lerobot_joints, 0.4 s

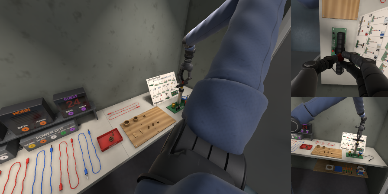R joints 10 131 -58 87 -47 42 100, 283 -1031 288, 0 -1 -100, 93 -36 1, 7, tips 0 -16 175, 15 15 177, -15 11 177. Torso joints 655. Base. Head -57 33. Camera 100 -86 700, 45 -70 -55, -84 -54 0
{"j1.pos": 10.0, "j2.pos": 131.3, "j3.pos": -57.7, "j4.pos": 87.1, "j5.pos": -46.7, "j6.pos": 41.6, "j7.pos": 100.3, "grip.pos": 4, "thumb_x.pos": 0.0, "thumb_y.pos": -16.0, "thumb_z.pos": 175.2, "index_x.pos": 15.2, "index_y.pos": 15.3, "index_z.pos": 176.9, "middle_x.pos": -15.2, "middle_y.pos": 10.9, "middle_z.pos": 176.7, "t1.pos": 654.8, "forward.pos": 0.0, "left.pos": 0.0, "turn_left.pos": 0.0, "pan.pos": -57.4, "tilt.pos": 33.2}

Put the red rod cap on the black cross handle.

{"j1.pos": 10.3, "j2.pos": 130.8, "j3.pos": -57.9, "j4.pos": 87.3, "j5.pos": -46.5, "j6.pos": 40.9, "j7.pos": 100.5, "grip.pos": 1, "thumb_x.pos": 0.0, "thumb_y.pos": -17.1, "thumb_z.pos": 175.2, "index_x.pos": 15.2, "index_y.pos": 16.4, "index_z.pos": 177.0, "middle_x.pos": -15.2, "middle_y.pos": 12.0, "middle_z.pos": 176.8, "t1.pos": 654.9, "forward.pos": 0.0, "left.pos": 0.1, "turn_left.pos": 0.0, "pan.pos": -57.3, "tilt.pos": 33.2}
